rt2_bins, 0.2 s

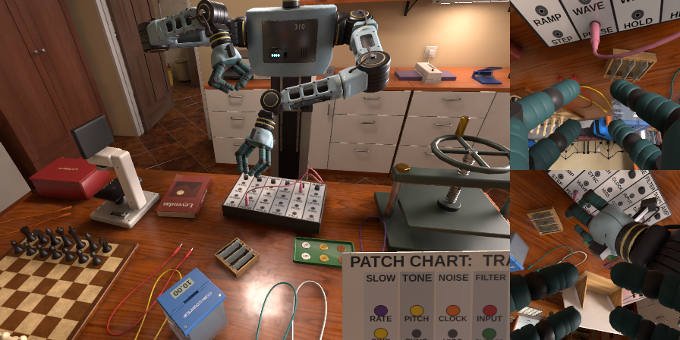R 435 -136 1146, 32 30 -90, -68 73 0, 19, tips 19 -18 109, 19 18 109, -19 18 109, -19 -18 109. L 522 -94 933, 58 -27 -77, 43 90 1, 22, tips 18 19 131, 19 -19 131, -19 -19 131, -19 19 131. Base. Camera 1206 58 1402, -82 -16 -56, -16 99 -5

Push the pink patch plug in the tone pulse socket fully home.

0 128 128 128 128 128 128 210 128 128 128 128 128 128 128 128 128 128 128 128 132 126 108 128 128 128 205 128 128 128 128 128 128 128 128 128 128 128 128 128 128 128
